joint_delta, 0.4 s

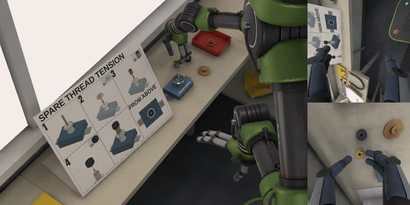R joints -9 20 52 -18 -34 -154, 631 -153 48, 0 0 -100, -99 11 0, 32, tips 0 -25 145, 12 24 147, -12 24 147. L joints -42 -53 135 3 -85 42, 200 184 188, 57 0 -82, -82 0 -57, 126, tips 0 75 145, 12 -74 147, -12 -74 147. Torso joints 812. Base. Camera -194 878 1349, 44 -48 -76, -76 -65 -2

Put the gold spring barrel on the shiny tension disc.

R499515452482532522500t500500500i500500500m500500500 L501500500500500499500 B500500500
